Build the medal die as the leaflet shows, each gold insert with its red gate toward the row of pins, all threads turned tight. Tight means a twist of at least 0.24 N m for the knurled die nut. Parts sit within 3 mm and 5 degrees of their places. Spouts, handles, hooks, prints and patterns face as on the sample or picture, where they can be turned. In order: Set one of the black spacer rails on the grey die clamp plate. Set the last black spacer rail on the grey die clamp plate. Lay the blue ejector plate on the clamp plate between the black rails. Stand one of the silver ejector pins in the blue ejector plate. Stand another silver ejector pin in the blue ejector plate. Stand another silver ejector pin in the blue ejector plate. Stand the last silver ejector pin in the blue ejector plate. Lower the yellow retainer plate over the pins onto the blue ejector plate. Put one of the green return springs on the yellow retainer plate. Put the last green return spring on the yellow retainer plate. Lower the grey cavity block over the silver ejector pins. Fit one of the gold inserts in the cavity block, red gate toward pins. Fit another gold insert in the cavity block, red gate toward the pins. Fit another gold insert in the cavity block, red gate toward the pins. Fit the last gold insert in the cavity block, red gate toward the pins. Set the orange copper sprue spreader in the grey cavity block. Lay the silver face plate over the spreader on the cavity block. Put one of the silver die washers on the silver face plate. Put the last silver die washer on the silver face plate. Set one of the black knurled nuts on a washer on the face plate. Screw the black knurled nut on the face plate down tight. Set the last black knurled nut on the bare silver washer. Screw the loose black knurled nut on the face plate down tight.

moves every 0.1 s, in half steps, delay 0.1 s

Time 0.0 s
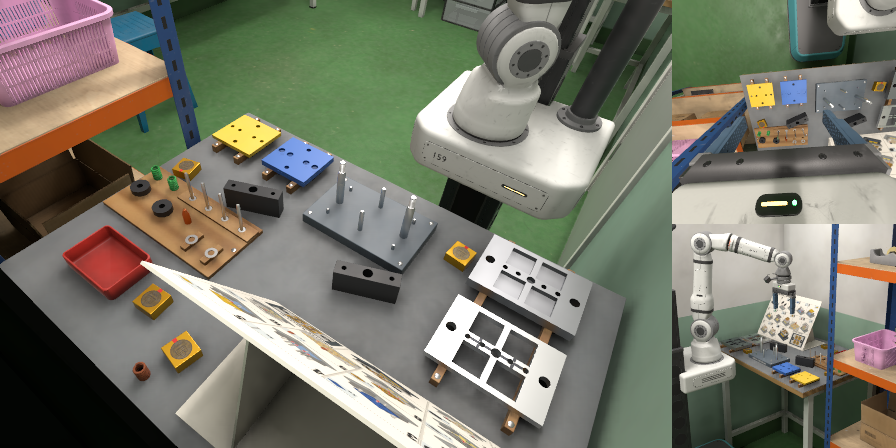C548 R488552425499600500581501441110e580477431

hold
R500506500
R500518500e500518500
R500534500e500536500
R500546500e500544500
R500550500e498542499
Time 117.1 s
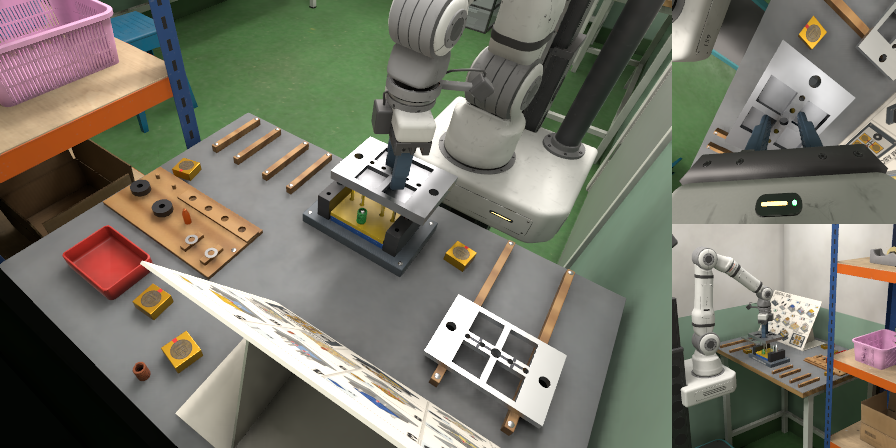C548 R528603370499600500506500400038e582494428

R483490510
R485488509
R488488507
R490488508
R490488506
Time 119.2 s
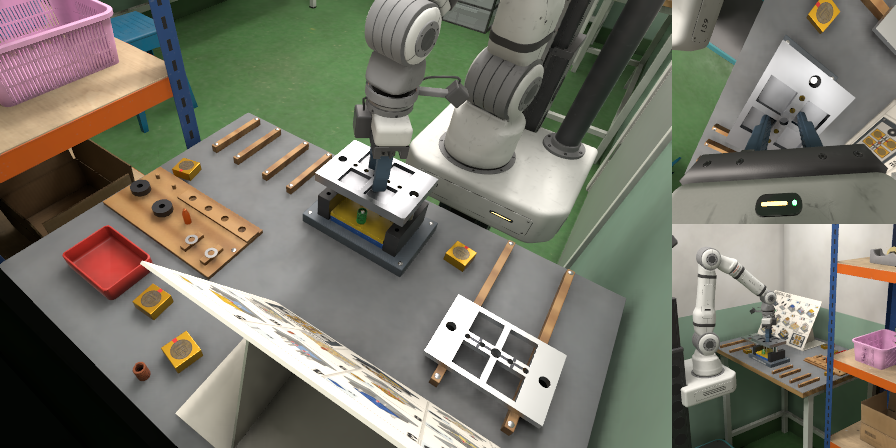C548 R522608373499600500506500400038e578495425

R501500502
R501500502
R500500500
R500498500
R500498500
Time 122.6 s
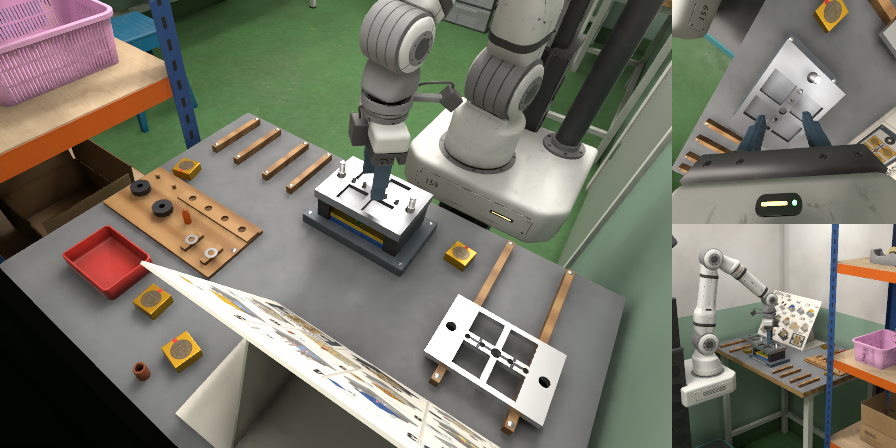C548 R520609373499600500518500402052e576495423

R433506462500442500500
R424512457500434500500
R421516454500430500500
R421516453500430500500
R421514454499428502500
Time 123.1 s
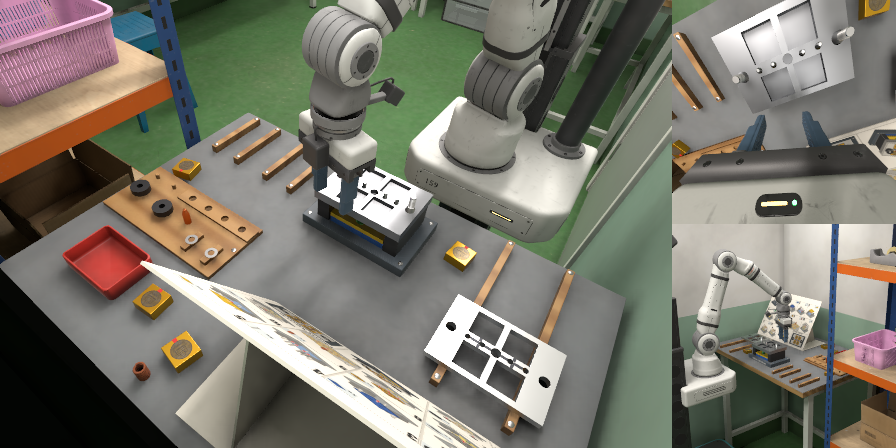C548 R502611362500600500567500426052e562499411

R421514454498428501500
R421514454498430499500
R421516454500430500500
R419516454499428502500
R421514454499428502500
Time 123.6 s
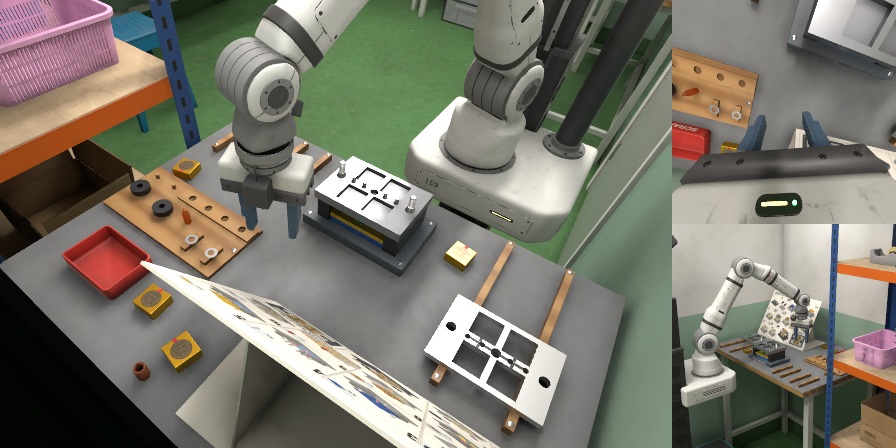C548 R481615350500600500599500484052e545509399

R421514454499428502500
R421516453498428501500
R421516453498430499500
R421514454500430500500
R426514458499434502500
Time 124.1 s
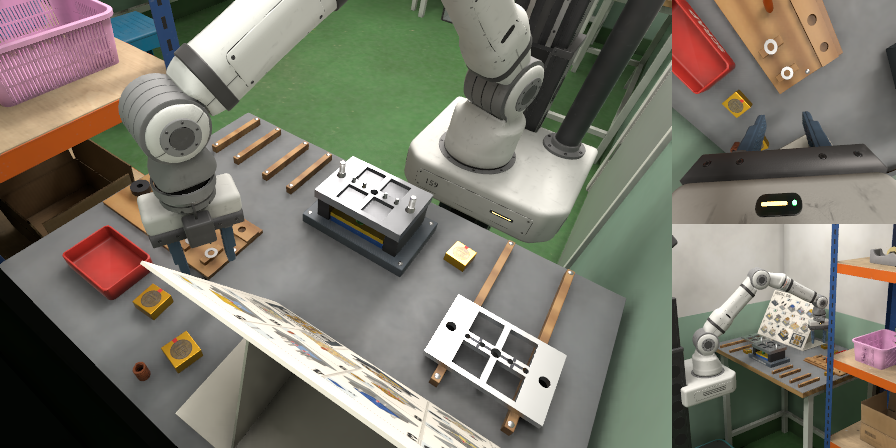C548 R459619337500600500587500549052e529524388

R435514462499440502500
R455518474499456502500
R474522487498472501500
R491512496
R498502499500496500500
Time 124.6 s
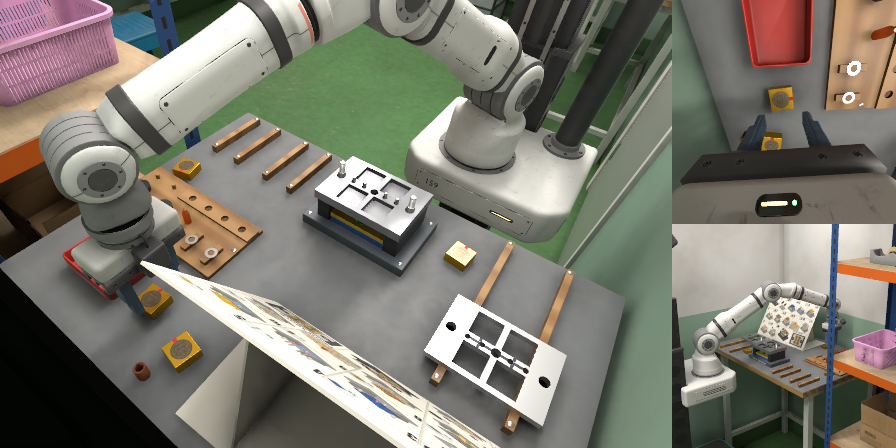C548 R445624329500600500555500584052e518540382

hold
hold
R502518501
R502536501
R502542501
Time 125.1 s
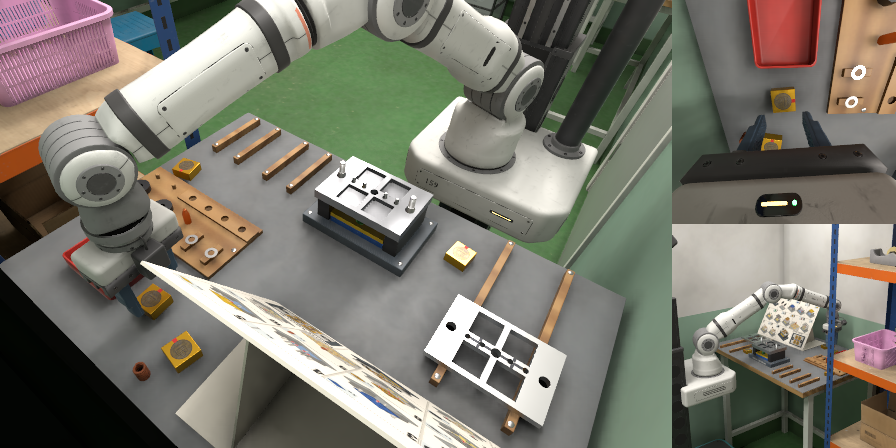C548 R444626329500600500553500585052e517541381

R499534502
R499518502
R500506500
hold
R500500500500500500460
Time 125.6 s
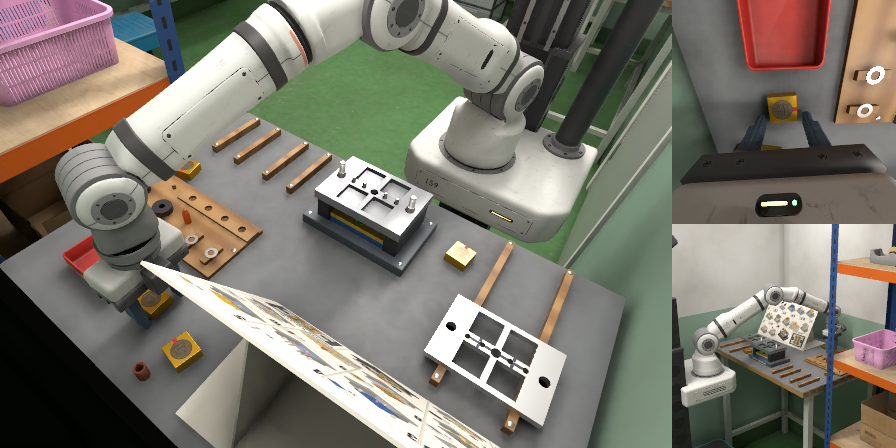C548 R444633329500600500553500585052e516543380

R500498500500500500460
R500498500500500500460
R500498500500500500460
R500500500500500500461
hold
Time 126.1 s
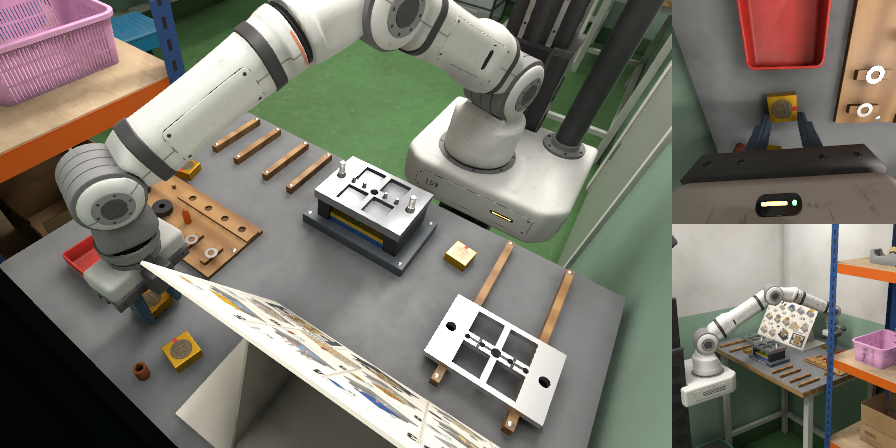C548 R444633329500600500553500585038e516544380

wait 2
R502484501500502500500
R501468502500506500500
R507454506499522502500
R514450510499536502500
R525454515500544500500
R534462519500548500500
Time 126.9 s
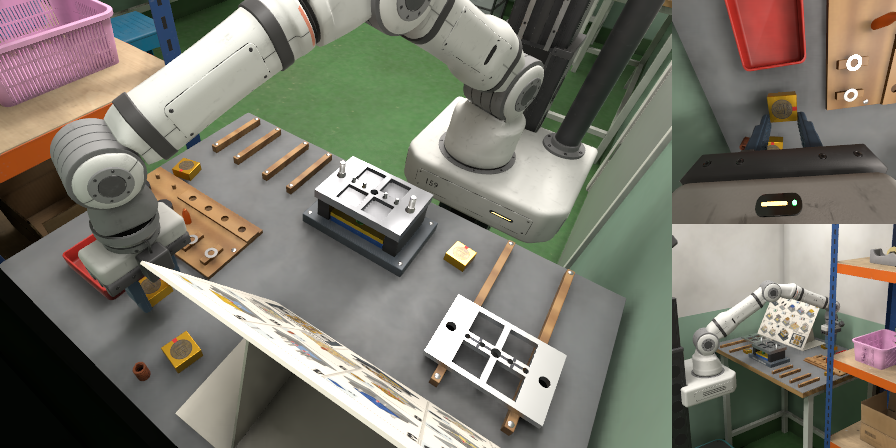C548 R446625330499600500566501575037e519538382

R546470529500556500500
R559476536501562498500
R566480540501566498500
R568484541500570500500
R568484541500570500500
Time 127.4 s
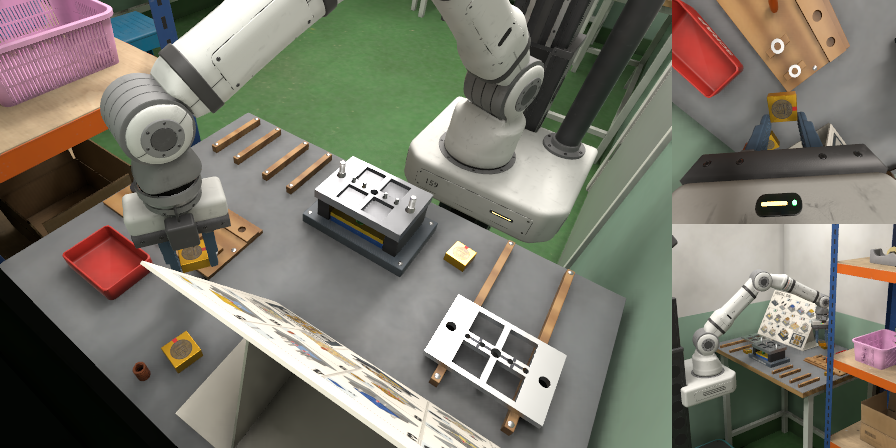C548 R459618338499600499595501530037e529523389

R568484541501570498500
R568484541501570498500
R570484541502572501500
R569482543502572501500
R567484542501570498500
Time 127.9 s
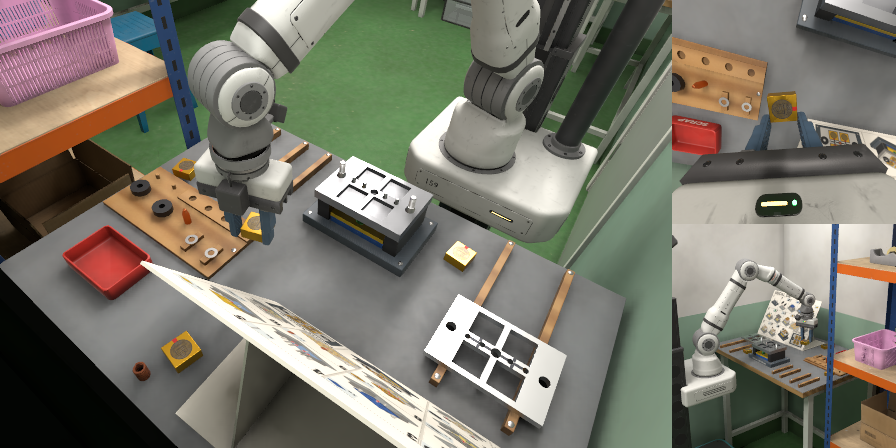C548 R478614349499600499594501465037e544509399

R567484542501570498500
R568484541500570500500
R568484541500570500500
R568484541501572498500
R568484541501572498500
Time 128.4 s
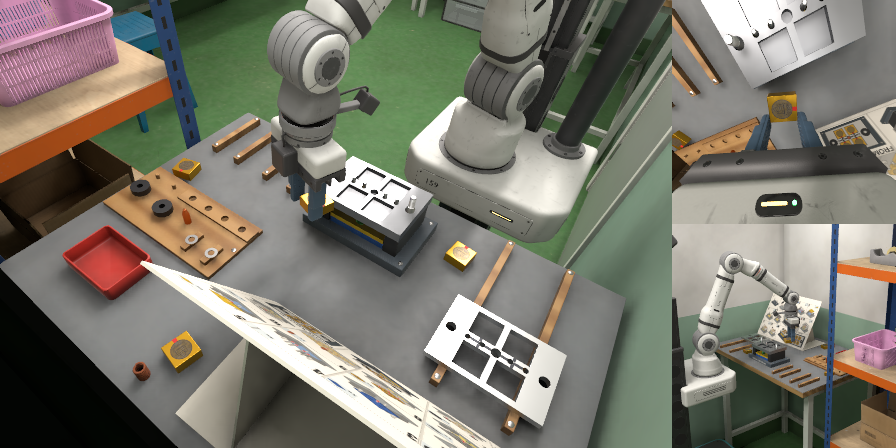C548 R497610360498600499552500415037e559500410

R569484543501570498500
R569484543500570500500
R568484541500570500500
R566486540501568498500
R561490537501566498500
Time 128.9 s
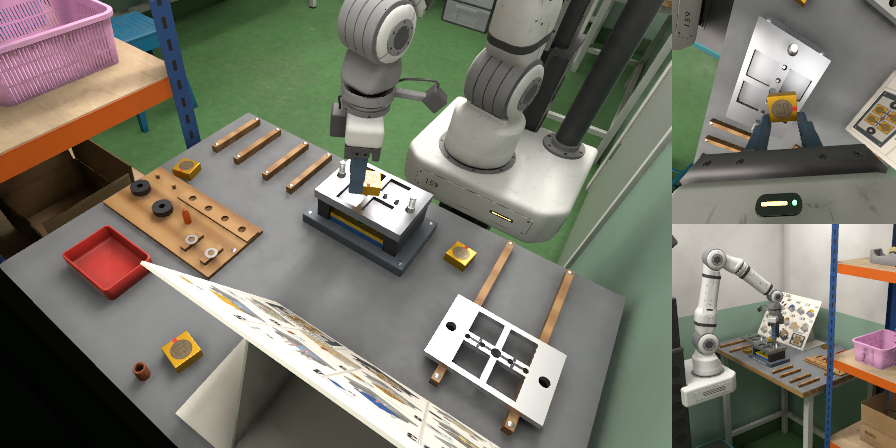C548 R515606371498600499488499401038e575495422

R550504530501558498500
R536518522500546500500
R518524511500530500500
R507522504500514500500
R502514501501506498500
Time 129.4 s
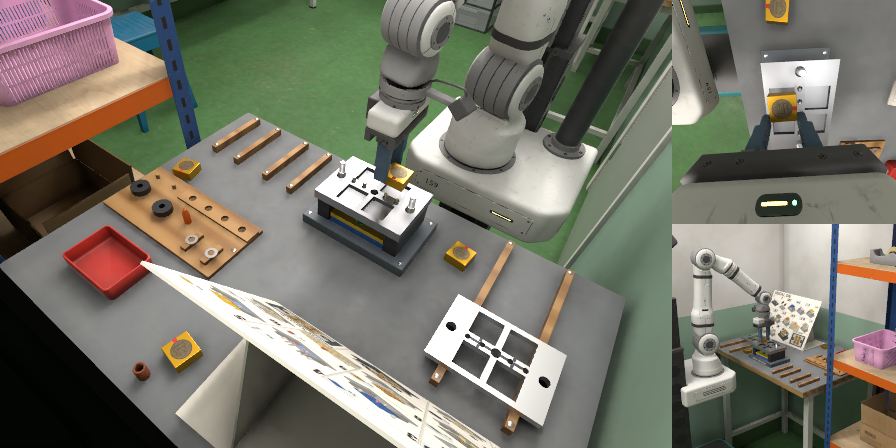C548 R527608378499600500444499417037e583494429

R500506500
R500502500
hold
hold
hold
R500502500
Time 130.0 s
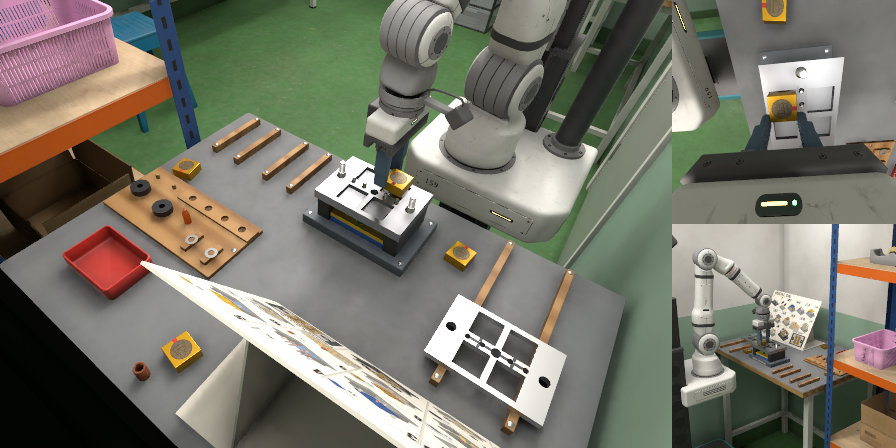C548 R527611378499600500442500419037e582494428

R500508500498500499500
R499510502
R499510502
R500510500
R500510500
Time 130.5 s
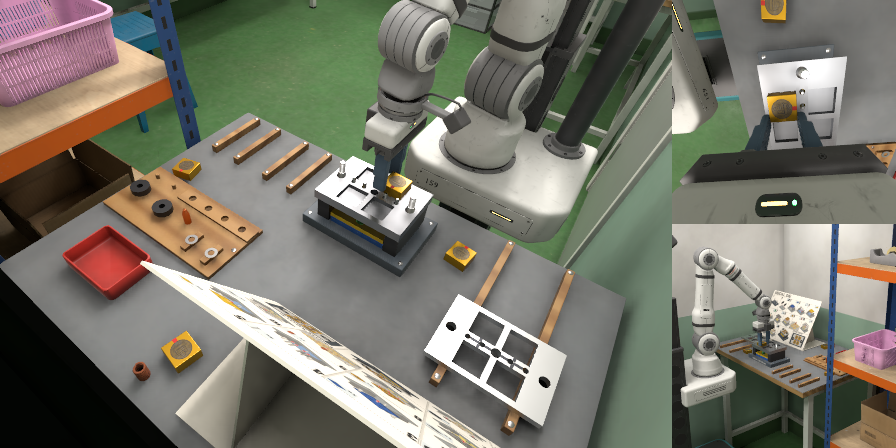C548 R527613378500600499442499419038e581494427

R500506500
hold
hold
R500500500500500500510
R500500500500500500507
hold
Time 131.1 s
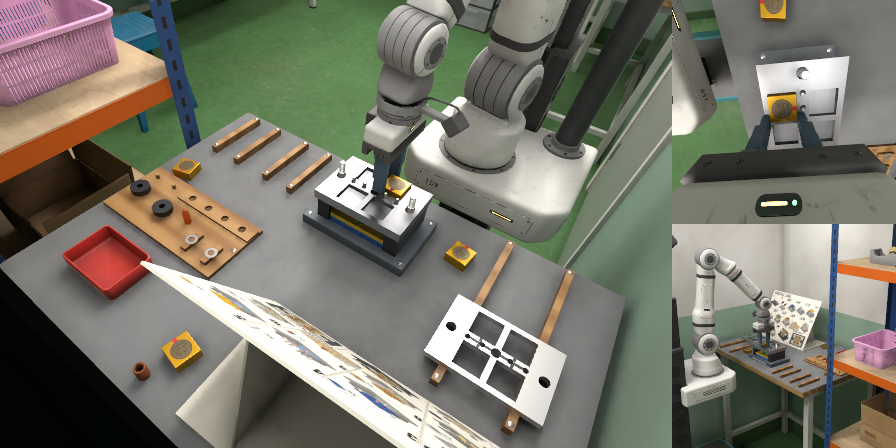C548 R527614378500600499441499419037e580494426

hold
hold
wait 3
R499482502
R493466502500498500507
R475470508500496500500
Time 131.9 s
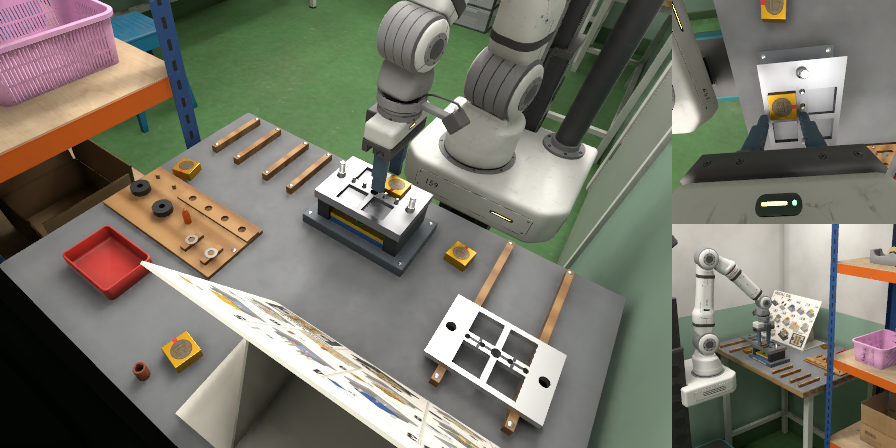C548 R527612379500600499442499419045e581494427

R451486512500496500500
R425504520500494500500
R407512525500492500500
R397516529502492501500
R395518530501490502500
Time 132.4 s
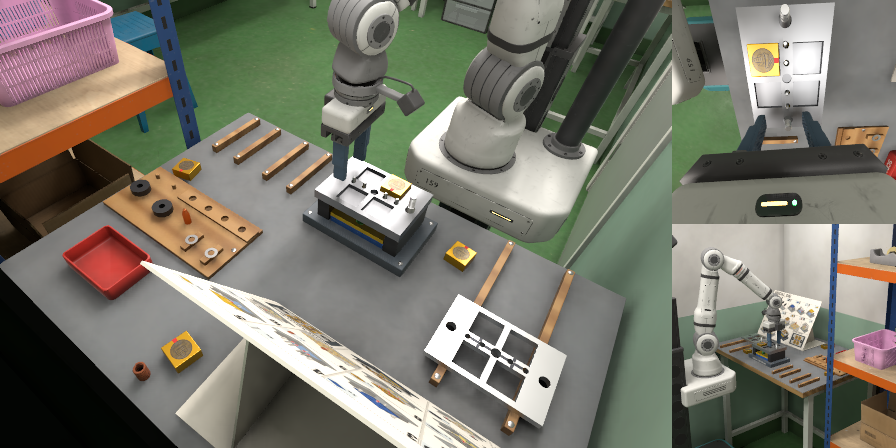C548 R509611384500600499446499416052e574495424

R395518530499490502500
R393516530500492500500
R393516530502492501500
R395518530501490502500
R395518530499490502500
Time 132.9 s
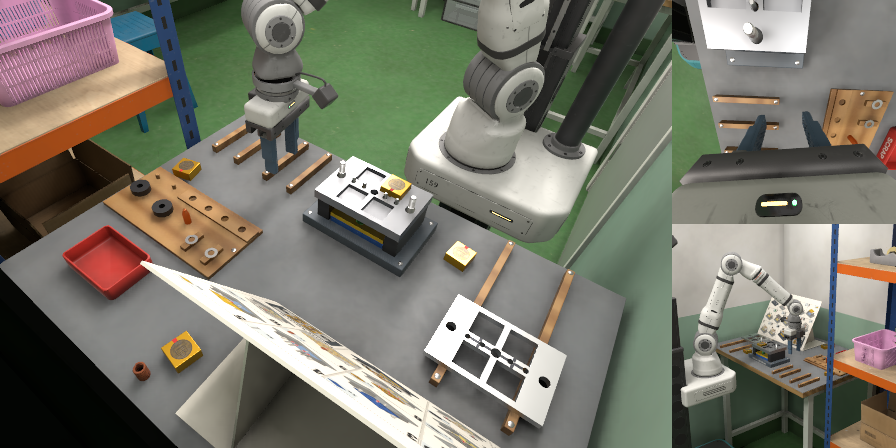C548 R480615392500600500454500411052e553500419

R395516530499492502500
R393516528501492502500
R395516528501490502500
R400516528499492502500
R410516526500494500500
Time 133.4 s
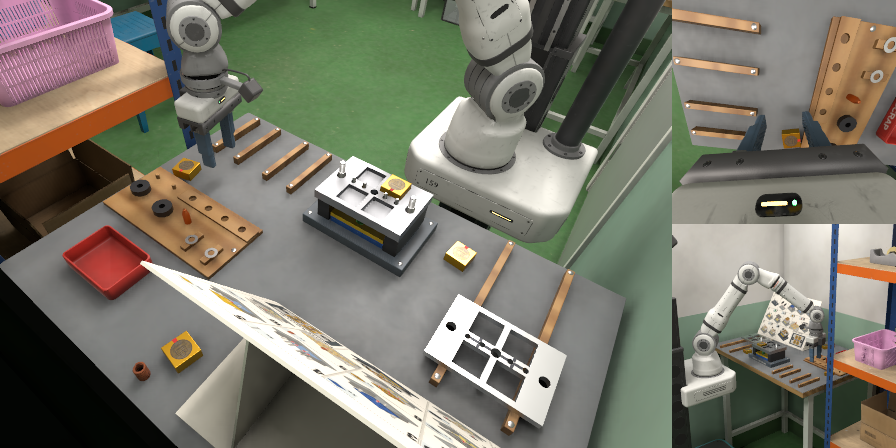C548 R452620401500600500462500408052e532511418

R438520517500494500500
R467524508
R489514503
hold
hold
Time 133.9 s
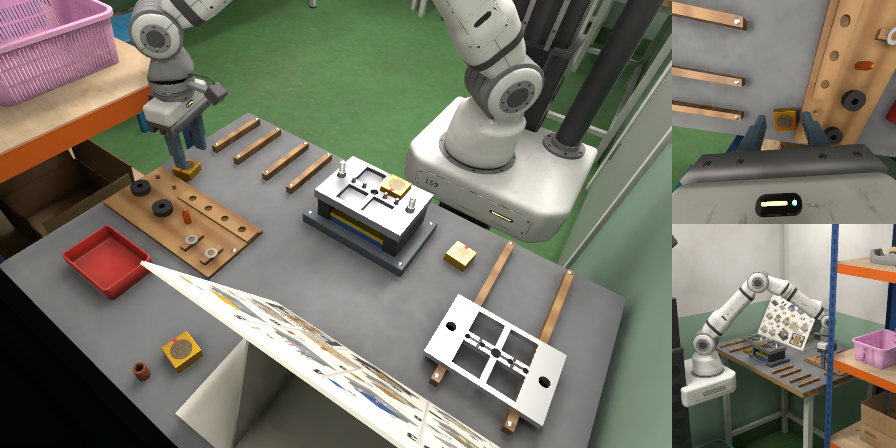C548 R440625404500600500465500406052e520520419

R500500500
R500502500
R500518500
R500536500
R500542500
R500534500
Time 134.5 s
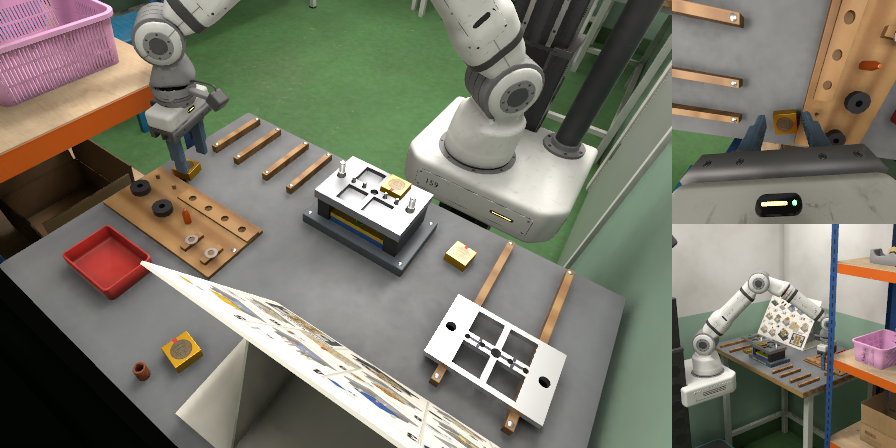C548 R440628404500600500464500407052e519521418

R502518501
hold
R500500500
R500500500500500500460
R500500500500500500460
R500498500500500500460
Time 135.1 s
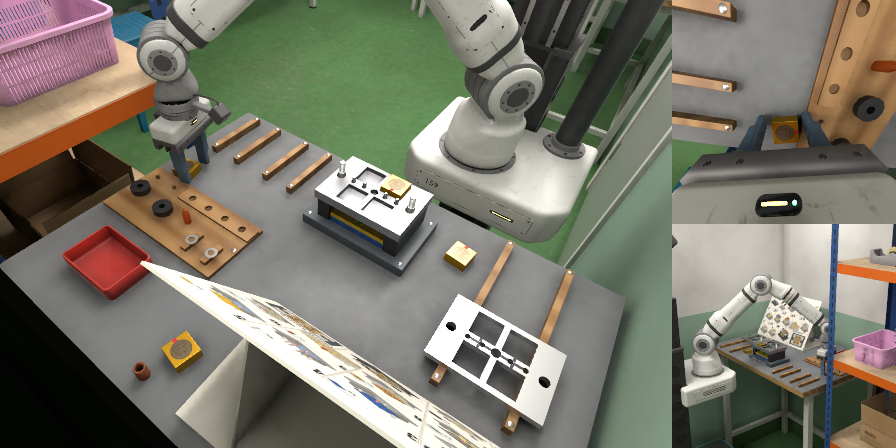C548 R440633404500600500464500407052e517523418

R500498500500500500460
R500500500500500500460
hold
hold
hold
R500484500
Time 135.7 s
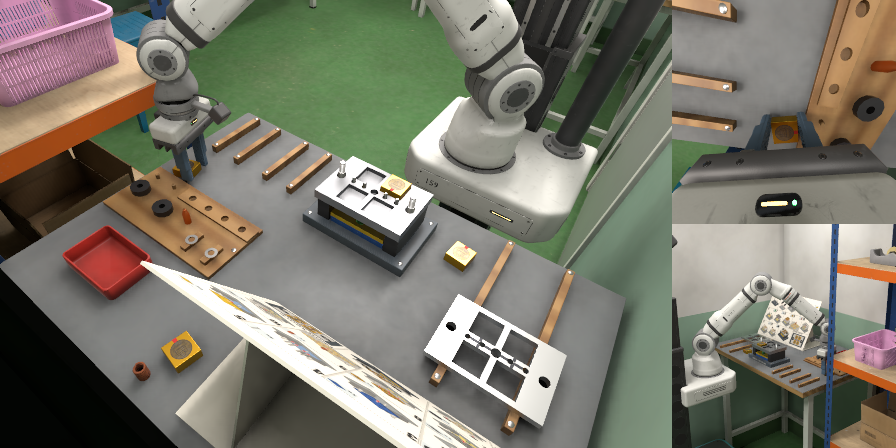C548 R440633404500600500464500407038e517523418

R504468499
R511458497499502502500
R520458495
R531462492502504501500
R545468487
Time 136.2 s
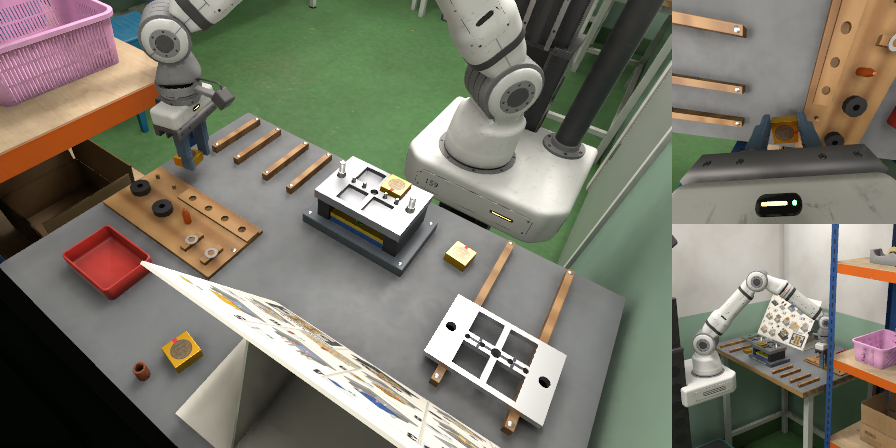C548 R443625403499600500463499407037e522518418

R569468481500506500500
R589466478498508499500
R598464474500508500500
R600466472501508498500
R600466472501508498500
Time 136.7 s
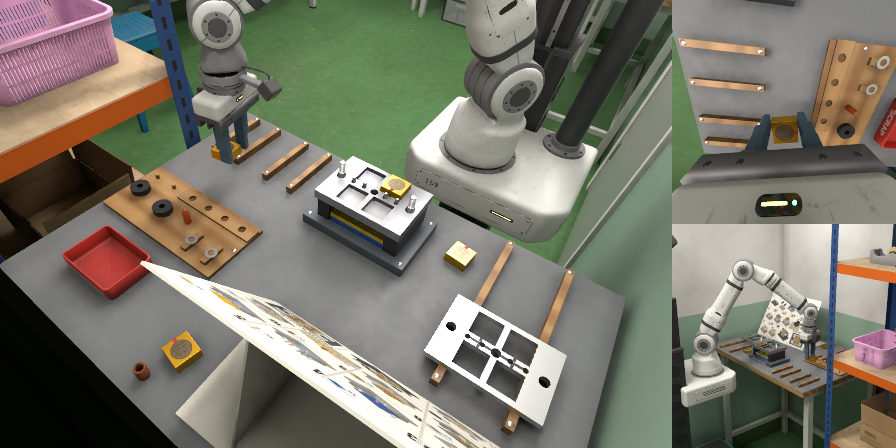C548 R465616397499600500457500410037e538507418

R602466475500508500500
R602464473500508500500
R600464472499508498500
R600464472499508498500
R600466472500508500500
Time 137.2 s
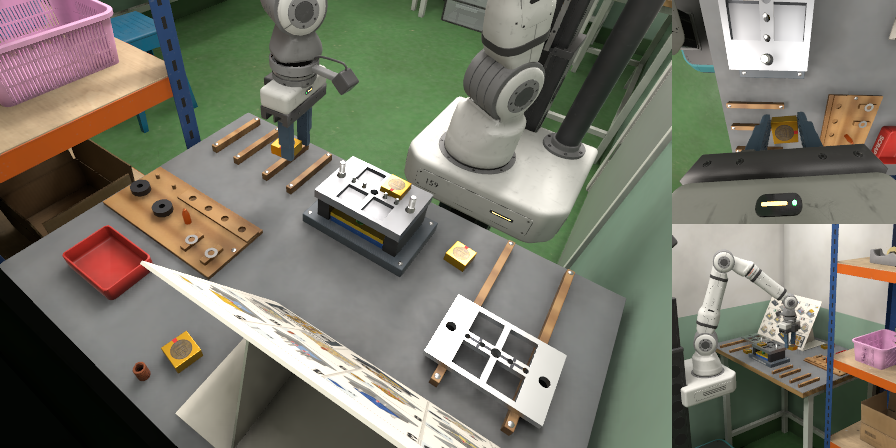C548 R492607389499600500451499413037e562498421

R601466471500508500500
R598468472501508498500
R589478476501508498500
R576494479498506499500
R558522484499506498500
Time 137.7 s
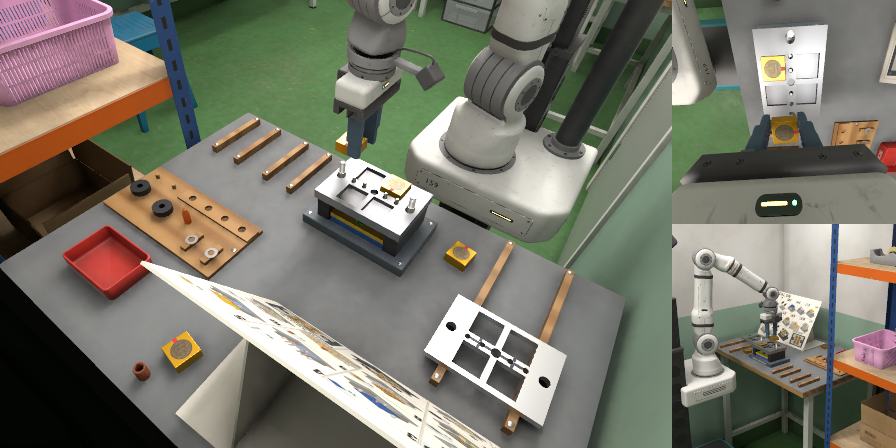C548 R518600382499600500444499417037e582494429

R538542489501506498500
R519546492
R507538498
R502522501
R500510500
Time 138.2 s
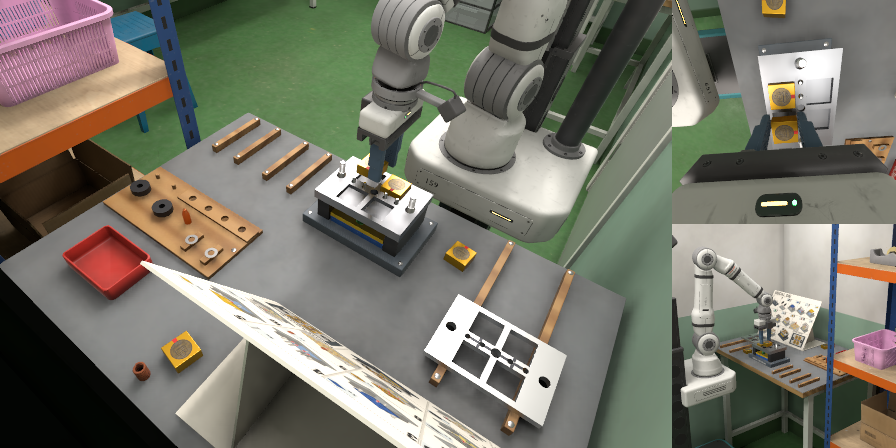C548 R525610380500600500442500419037e582494428

hold
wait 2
R500500500
R500506500
R500508500
R500510500
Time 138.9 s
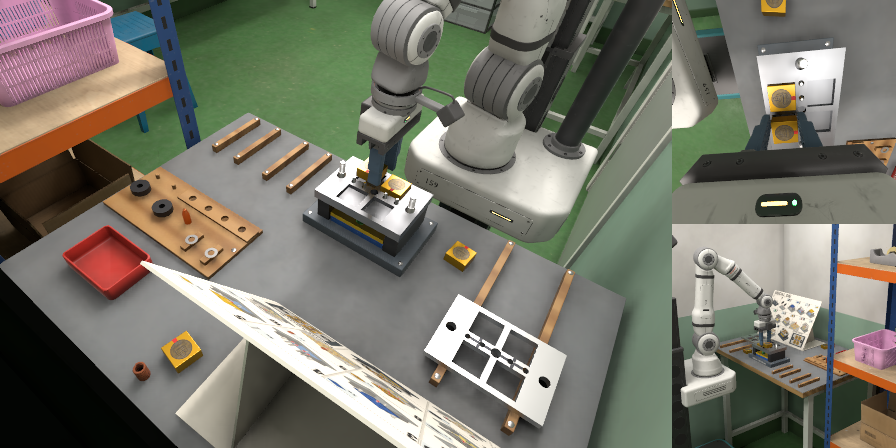C548 R525611380500600500442500419037e581494427

R500510500
R500510500
R500506500
hold
hold
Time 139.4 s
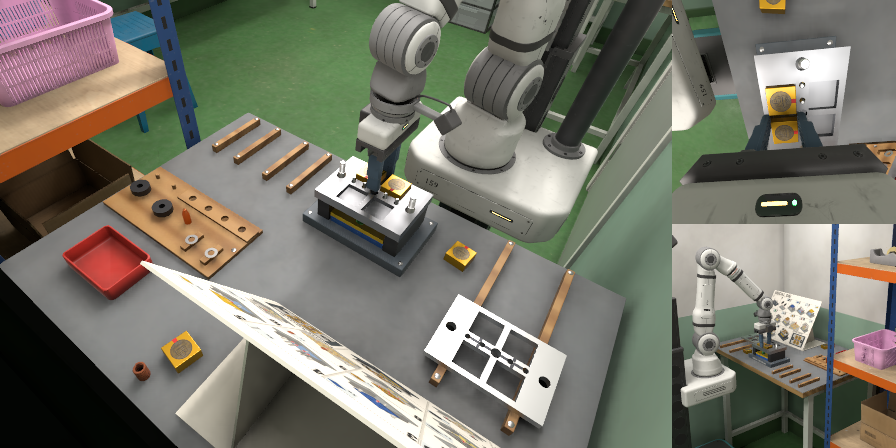C548 R525614380500600500442500419037e579494426

R500500500500500500510
R500500500500500500507
hold
hold
hold
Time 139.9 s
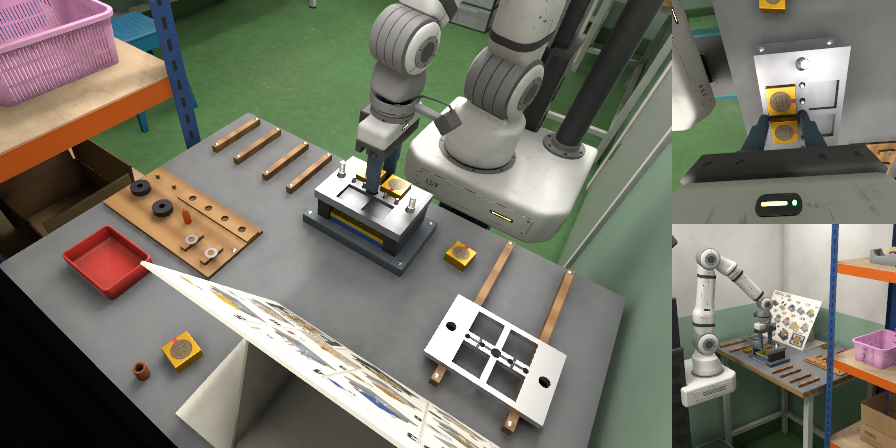C548 R525614380500600500442500419044e579494426

hold
R500482500
R498464499500496500507
R491458496500486500500
R478462488500474500500
R459476477500462500500
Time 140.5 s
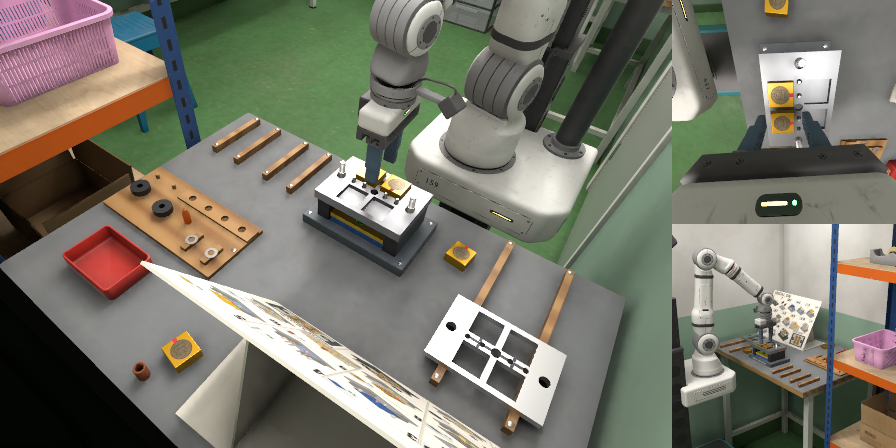C548 R524607379500600500448499415051e582494428

R439490465500454500500
R420502456500446500500
R414508451500440500500
R426508458500446500500
R441506466500456500500
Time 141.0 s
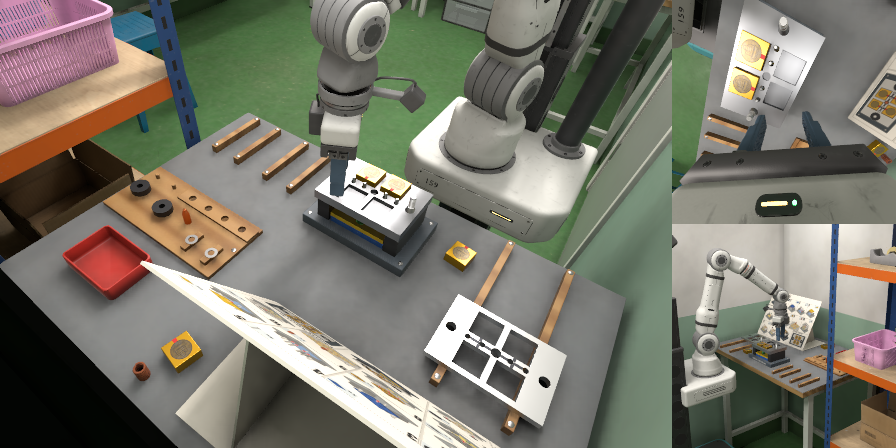C548 R505606369500600500493500400051e569496418

R453502473499456502500
R460504473499448502500
R458504470499438502500
R455504467500430500500
R453504465500426500500
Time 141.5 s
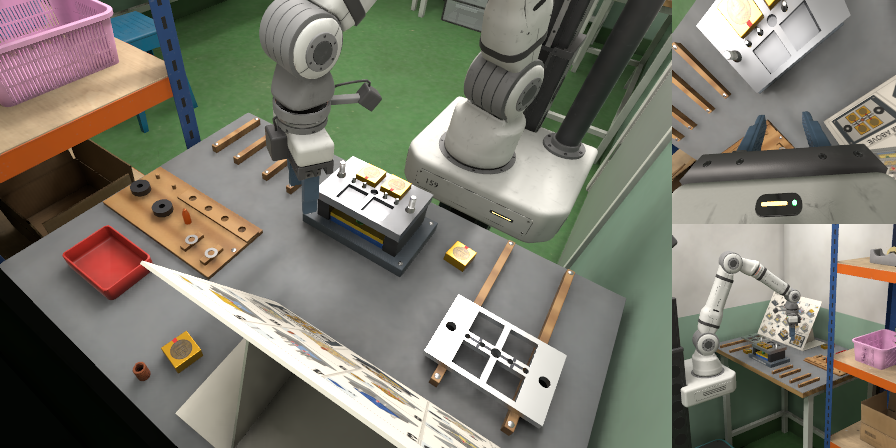C548 R492607361499600500542500409051e558501410

R454506463498426499500
R456506462498430501500
R458504462495432505500
R461502461493434504500
R463504461491436504500
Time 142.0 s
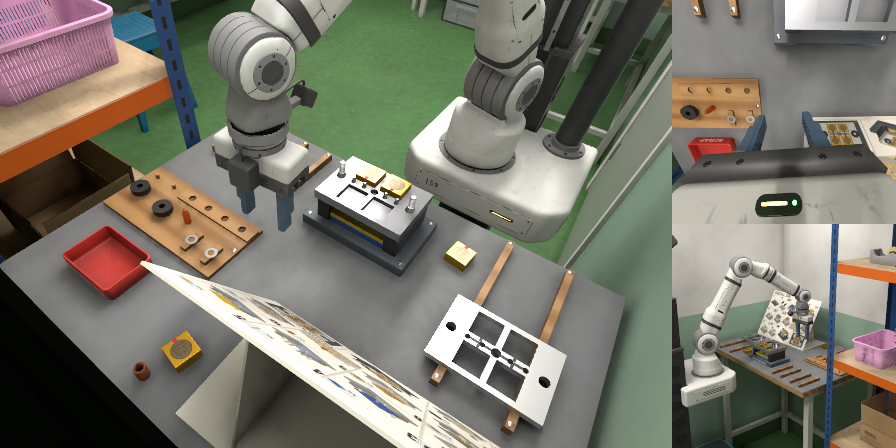C548 R480609350498600498589500455051e548506402

R463506459491436504500
R465504460491436502500
R470502463494446500500
R472504466494456500500
R468504455490458499500
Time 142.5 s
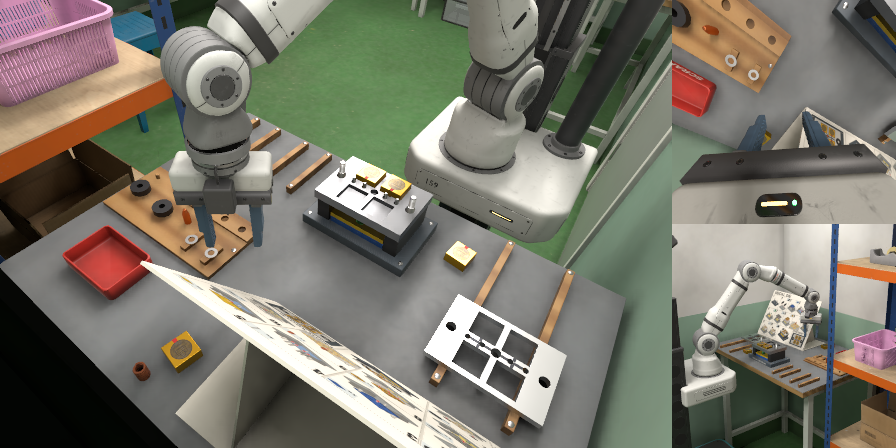C548 R471610340500600490600500509051e540512397

R459504442488454499500
R452506432486450496500
R450508429487448495500
R460510440487456493500
R470514455487464493500
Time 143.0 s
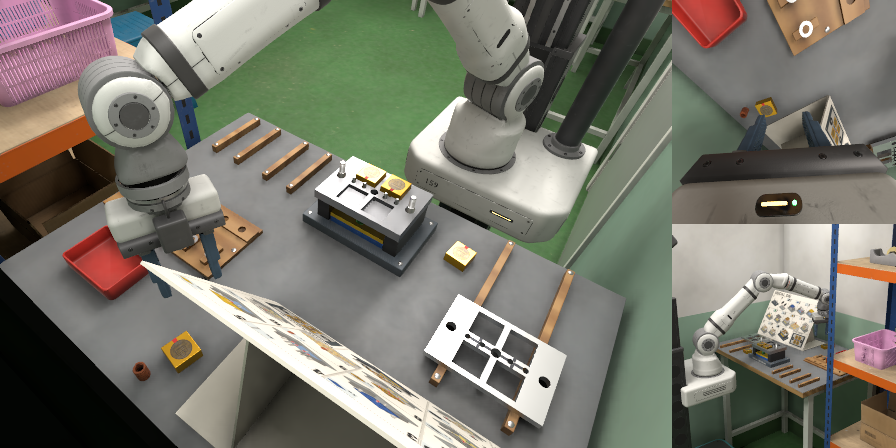C548 R459612323510598482586500552051e527526388

R478526467493468496500
R480540474498468499500
R488544482499476502500
R496536493498486501500
R500518500498494499500
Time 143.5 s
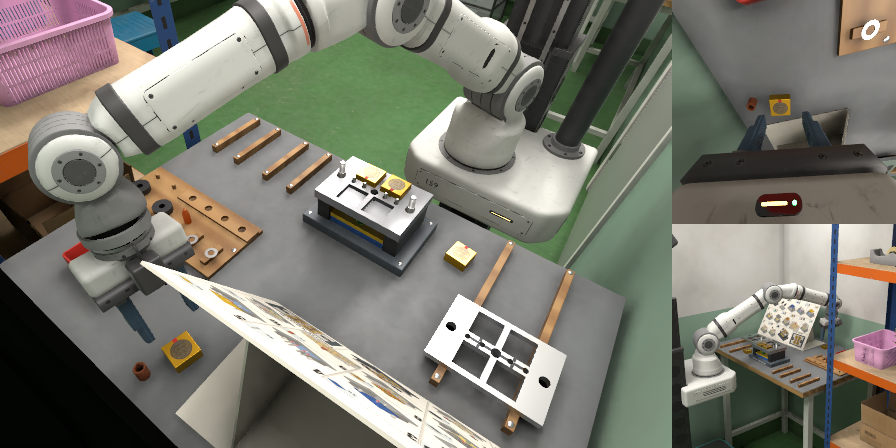C548 R454621316518597482569501573051e517542380

R500508500500498500500
R500500500
hold
hold
hold
R502514494500506500500
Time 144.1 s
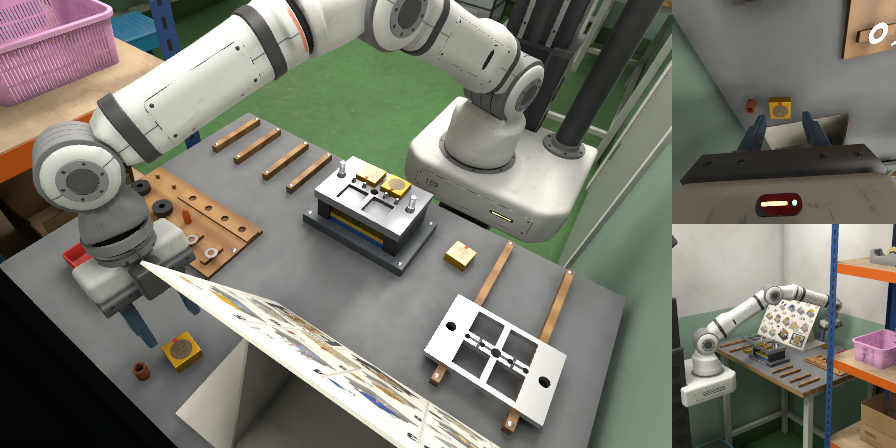C548 R454622316518597482567501574051e517543380

R503528488500510500500
R504536486500510500500
R504534486500510500500
R504532491
R506526493
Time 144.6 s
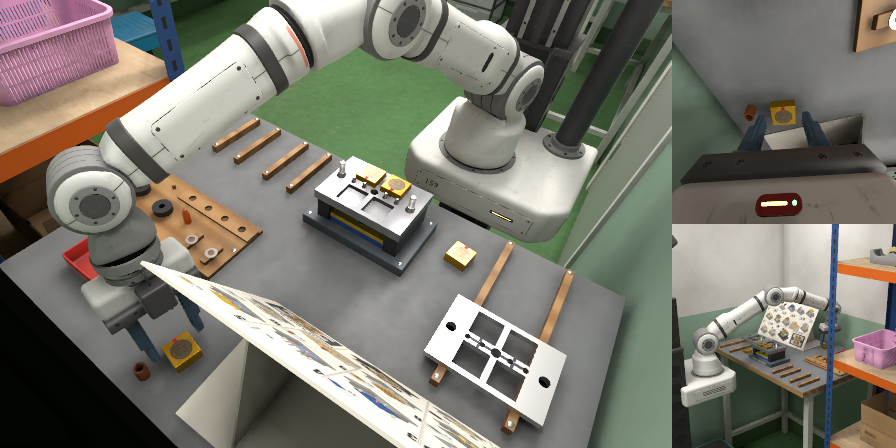C548 R455629313517597481573501569051e516546378

hold
R502502501
R499500502
R500500500500500500460
R500500500500500500460
